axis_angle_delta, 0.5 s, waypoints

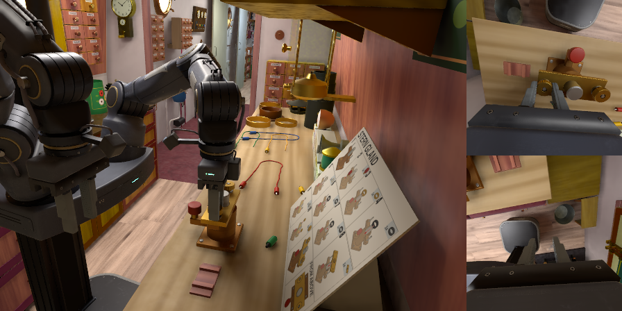R 372 -315 155, -1 0 -100, 6 -100 0, 33. L 534 -130 109, 1 1 -100, -21 98 0, 28. Base. Camera 750 -629 453, -32 87 -38, 93 36 4

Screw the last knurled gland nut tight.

right position: 0.0 0.0 0.0; rotation: 0.39 -0.67 -0.64 0.4
left position: -0.1 -0.1 0.0; rotation: 0.00 0.01 -1.00 32.2; gripper: 4.3
base: 0.1 0.0 0.0
